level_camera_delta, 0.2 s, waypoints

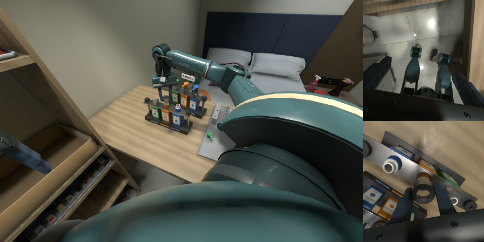R -81 359 530, -1 100 -2, -95 -1 -31, 37. L -295 214 55, 0 100 0, 71 0 71, 110. Base. Head -45 45. Camera 544, 0 71 71, 100 0 0

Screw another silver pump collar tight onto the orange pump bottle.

R501519500500499500496 L500500500 B500500500 E501500
